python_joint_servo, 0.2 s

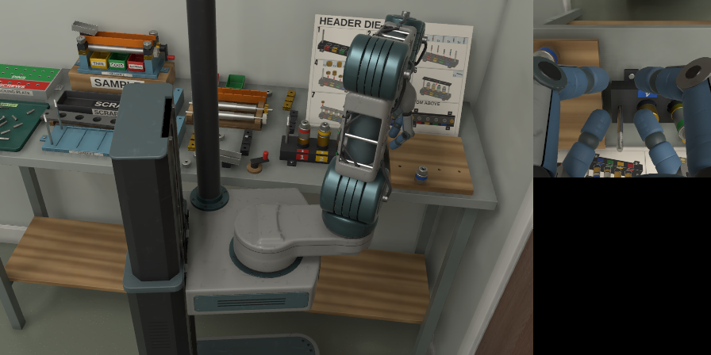R joints 0 -64 -6 117 0 68 -61, 355 258 137, 0 1 -100, -57 82 0, 40, tips 0 -29 158, 29 0 158, 0 29 158, -29 0 157. Torso joints 545. Base. Camera -25 -837 963, 7 75 -65, 100 -7 3
arm.servo_j([0.006, -1.115, -0.101, 2.050, 0.000, 1.187, -1.071])
arm.gripper.move(0.040)
arm.move_thumb(0.000, -0.029, 0.158)
arm.move_index(0.029, 0.000, 0.158)
arm.move_middle(0.000, 0.029, 0.158)
arm.move_ring(-0.029, 0.000, 0.157)
torso.move(0.545)
base.move(0.000, 0.000, 0.000)

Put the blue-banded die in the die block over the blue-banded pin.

arm.servo_j([0.064, -1.035, -0.020, 2.000, 0.008, 1.161, -1.211])
arm.gripper.move(0.039)
arm.move_index(0.028, 0.000, 0.158)
